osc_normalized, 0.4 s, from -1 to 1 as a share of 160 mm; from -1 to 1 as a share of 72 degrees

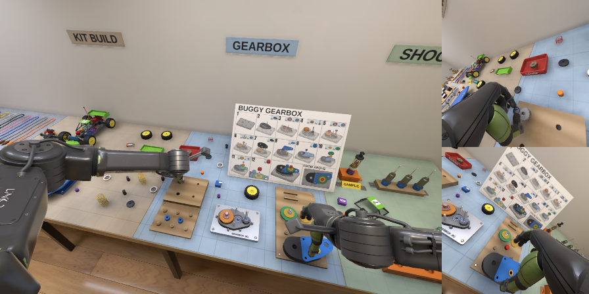R 390 -163 118, -1 0 -100, 100 1 -1, 84, tips 15 -3 125, 24 96 125, 6 97 125, -10 40 66, -21 39 60. L 556 286 49, 5 3 -100, -71 -70 -6, 5, tips 18 -32 107, 18 -60 108, 7 -45 63, -10 -42 56, -22 -42 51. Base. Camera 106 18 627, 74 16 -65, 21 -98 0

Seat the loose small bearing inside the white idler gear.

[0.000, 0.000, 0.000, 0.000, 0.000, 0.000, -0.76, 0.000, 0.000, 0.000, 0.000, 0.000, 0.000, 0.000, 0.000, 0.000, 0.000, 0.000, 0.000, 0.000, 0.000, 0.000, 0.006, -0.025, -0.011, -0.041, -0.008, 0.001, 1.00, 0.000, 0.000, 0.000, 0.000, 0.000, 0.000, 0.000, 0.000, 0.000, 0.000, 0.000, 0.000, 0.000, 0.000, 0.000, 0.000, 0.000, 0.000]
